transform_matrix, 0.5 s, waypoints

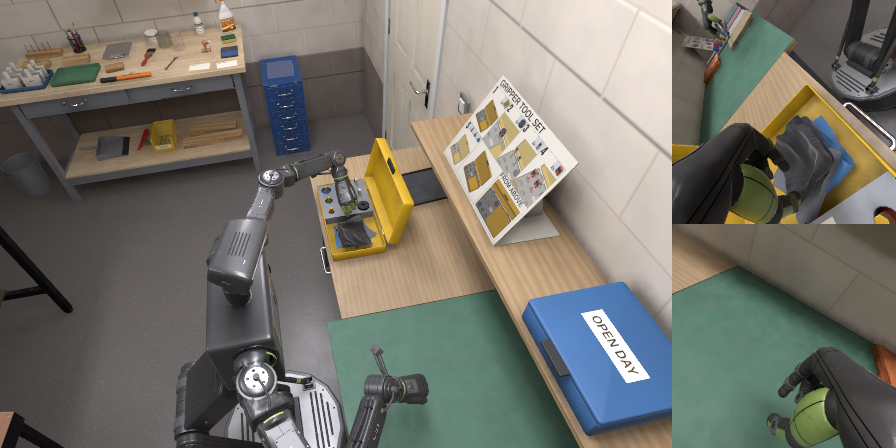R 440 -212 130, 0 21 -98, 100 1 0, 11, tips 15 28 124, 15 65 125, 6 43 74, -10 40 66, -21 39 60. L 414 563 107, 18 5 -98, 2 100 5, 14, tips 15 -26 124, 16 -67 126, 6 -43 74, -10 -40 66, -22 -39 59. Base. Camera 207 -699 1397, 8 68 -73, 98 -18 -6
right matrix: -0.014 1.000 -0.002 0.440 0.979 0.014 0.205 -0.212 0.205 0.001 -0.979 0.130; gripper: 0.011; thumb: 0.015 0.028 0.124; index: 0.015 0.065 0.125; middle: 0.006 0.043 0.074; ring: -0.010 0.040 0.066; little: -0.021 0.039 0.060
left matrix: -0.983 0.018 0.181 0.414 0.027 0.998 0.049 0.563 -0.180 0.053 -0.982 0.107; gripper: 0.014; thumb: 0.015 -0.026 0.124; index: 0.016 -0.067 0.126; middle: 0.006 -0.043 0.074; ring: -0.010 -0.040 0.066; little: -0.022 -0.039 0.059
base: 0.000 0.000 0.000

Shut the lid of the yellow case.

right matrix: -0.014 1.000 -0.002 0.440 0.978 0.014 0.207 -0.212 0.207 0.001 -0.978 0.130
left matrix: -0.891 -0.399 0.215 0.412 -0.390 0.917 0.086 0.558 -0.232 -0.007 -0.973 0.173; thumb: 0.015 -0.025 0.124; index: 0.015 -0.067 0.126; middle: 0.006 -0.044 0.074
